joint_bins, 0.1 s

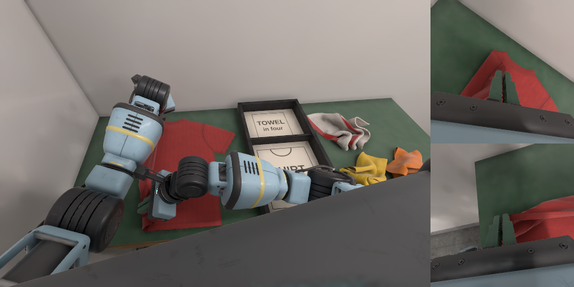R joints 54 16 -71 105 47 -57 -5, 365 120 868, 11 70 -71, 98 -17 -1, 4. L joints 65 -12 -27 55 -7 -80 42, 672 50 907, 52 11 -85, 22 -98 1, 4. Torso joints 484. Base. Head -15 52. Camera 129 -19 1399, 59 -16 -79, -26 -97 0

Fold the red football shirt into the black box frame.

125 131 128 129 127 132 126 9 127 126 126 125 126 132 129 12 128 128 128 128 128 128
